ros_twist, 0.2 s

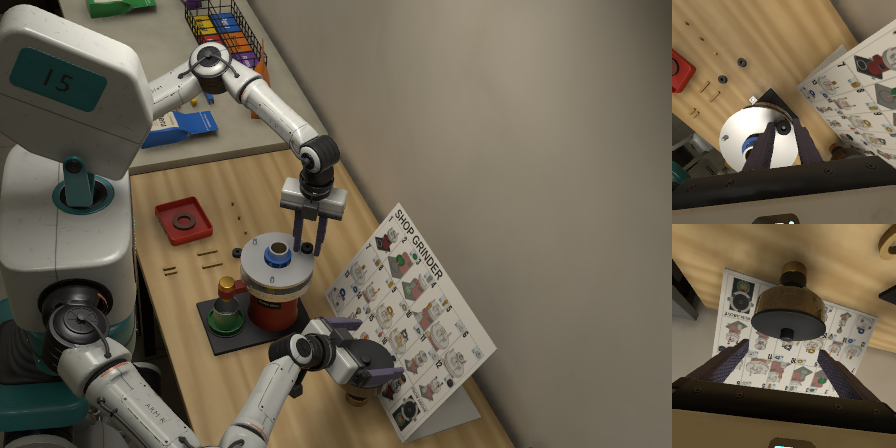R 603 -155 157, 78 33 -53, -39 92 0, 128. L 505 91 208, 0 0 -100, 92 -40 0, 34. Base. Camera 171 -1042 1434, 23 68 -70, 97 -21 12

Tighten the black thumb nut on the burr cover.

right_twist: {linear: {x: 0.000, y: 0.000, z: 0.000}, angular: {x: 0.00, y: 0.00, z: 0.00}}
right_gripper: {position: 0.128}
left_twist: {linear: {x: 0.001, y: 0.000, z: 0.002}, angular: {x: 0.00, y: 0.00, z: 0.16}}
left_gripper: {position: 0.000}
cmd_vel: {linear: {x: 0.000, y: 0.000}, angular: {z: 0.00}}
